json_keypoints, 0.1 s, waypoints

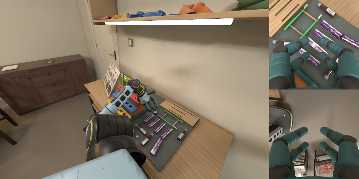R 364 -526 316, 1 -2 -100, 28 -96 2, 24, tips 19 -20 131, 19 20 131, -19 20 131, -19 -20 131. L 364 495 166, 53 -33 -78, -52 -86 1, 20, tips 19 18 131, 19 -18 131, -19 -18 131, -19 18 131. Base. Head 70 34. Camera 81 83 647, 28 78 -56, 94 -34 0
{"right": {"points": [362.5, -524.5, 436.0, 358.0, -505.4, 315.6, 370.1, -547.6, 316.4], "thumb": [18.7, -20.0, 130.7], "index": [18.6, 20.1, 131.2], "middle": [-18.6, 19.9, 130.9], "ring": [-18.6, -20.3, 130.6]}, "left": {"points": [300.4, 533.9, 259.8, 353.3, 477.7, 165.8, 374.1, 512.2, 165.5], "thumb": [18.7, 18.4, 131.2], "index": [18.6, -18.1, 130.9], "middle": [-18.6, -18.0, 130.8], "ring": [-18.6, 18.3, 131.1]}, "base": [0.0, 0.0, 0.000], "head": [1.225, 0.595]}

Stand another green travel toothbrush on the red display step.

{"right": {"points": [364.2, -525.0, 435.8, 358.7, -505.1, 315.4, 370.7, -548.4, 316.1], "index": [18.6, 20.2, 131.1], "ring": [-18.6, -21.9, 130.8]}, "left": {"points": [345.7, 516.8, 246.9, 379.6, 462.6, 143.4, 405.1, 493.5, 143.4], "thumb": [18.8, 18.1, 130.3], "index": [18.6, -17.9, 131.0], "middle": [-18.6, -18.3, 130.9], "ring": [-18.6, 18.7, 131.0]}, "base": [0.0, -0.5, -0.001], "head": [1.216, 0.595]}
